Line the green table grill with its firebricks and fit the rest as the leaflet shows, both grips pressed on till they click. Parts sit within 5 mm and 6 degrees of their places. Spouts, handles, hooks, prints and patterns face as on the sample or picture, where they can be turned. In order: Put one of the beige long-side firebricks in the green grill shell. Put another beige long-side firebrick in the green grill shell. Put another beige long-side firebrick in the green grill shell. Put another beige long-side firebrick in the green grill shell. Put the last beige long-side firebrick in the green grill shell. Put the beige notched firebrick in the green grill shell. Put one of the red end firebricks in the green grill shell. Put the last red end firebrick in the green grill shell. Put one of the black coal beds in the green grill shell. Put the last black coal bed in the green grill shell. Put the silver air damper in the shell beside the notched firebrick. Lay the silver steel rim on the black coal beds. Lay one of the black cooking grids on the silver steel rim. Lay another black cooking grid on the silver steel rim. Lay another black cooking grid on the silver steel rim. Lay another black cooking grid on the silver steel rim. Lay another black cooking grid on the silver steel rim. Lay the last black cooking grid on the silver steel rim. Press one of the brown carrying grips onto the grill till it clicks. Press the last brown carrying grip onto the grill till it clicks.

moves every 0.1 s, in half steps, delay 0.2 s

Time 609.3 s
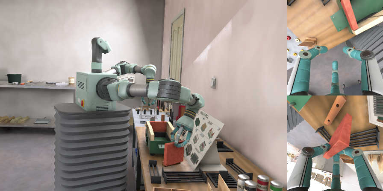C507 R545595550459587471558500419013t500478647i507508643m493508642e527525513 L513569701500600501507501400047t500532646i527484647m473484646e456507744

R478388589502532500500
R474402615502542502500
R470416630500548502500
R469424638502550502500
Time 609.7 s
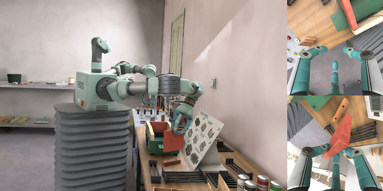C507 R543579557458587475551500414013t500478647i507508643m493508642e528519515 L512569701500600501507501400047t500532646i527484647m473484646e456507744

R467432640502552500500e541490564
R467450636502552500500e539500562
R468474626502548500500t500531481m500480493e537510558
R475504595502536502500e530522545
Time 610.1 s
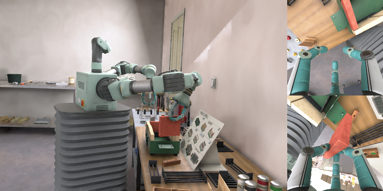C507 R539567578453587487528501404013t500478647i507508643m493508642e534516524 L513569701500600501507501400047t500532646i527484647m473484646e456507744

R483526561502524502500e521526529
R491528530
hold
R496506504i499480493m500480494
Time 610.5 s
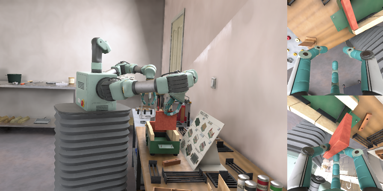C507 R535566595451587497507501400013t500478647i507508643m493508642e538518531 L512569702500600501507501400047t500532646i527484647m473484646e456507744

hold
hold
hold
R500504498
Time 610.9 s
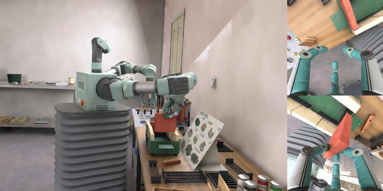C507 R535569596450587499504501400013t500478647i507508643m493508642e539520531 L513569701500600501507501400047t500532646i527484647m473484646e456507744

R502512496500498500500
R502522496
R500524498
R498518498
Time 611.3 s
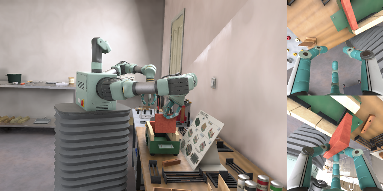C507 R536570596450587499505501400013t500478647i507508643m493508642e539521531 L512569701500600501507501400047t500532646i527484647m473484646e456507744

hold
hold
hold
hold
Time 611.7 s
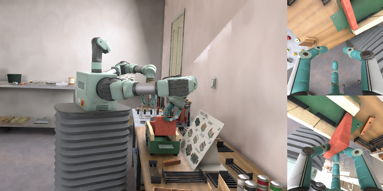C507 R536573596450587499505501400013t500478647i507508643m493508642e539522531 L513569701500600501507501400047t500532646i527484647m473484646e456507744

R496514502
R496532502
R496552500498500500500
R496560500
R496562498
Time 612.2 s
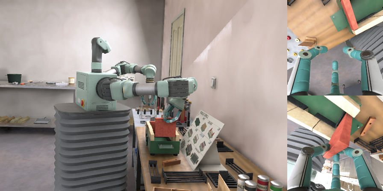C507 R536577596450587499505501400013t500478647i507508643m493508642e539523531 L512569701500600501507501400047t500532646i527484647m473484646e456507744

R496560498
R496558498
R496556498
R498554500
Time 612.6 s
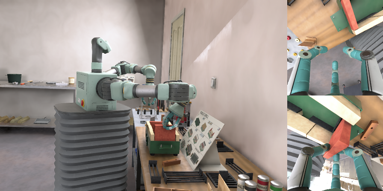C507 R535587595450587498505500400013t500478647i507508643m493508642e540528531 L513569701500600501507501400047t500532646i527484647m473484646e456507744

R498548500
R498540500
R498530500
R496518500
